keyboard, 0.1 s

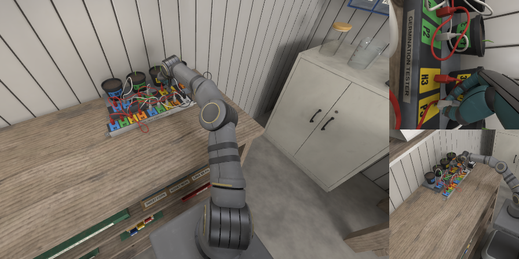R -129 500 747, 29 83 47, -87 3 49, 0, tips 12 31 104, 17 49 106, 5 38 52. Base. Head -30 49. Camera 570, 0 75 66, 100 0 0

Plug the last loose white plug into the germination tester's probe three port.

> f1
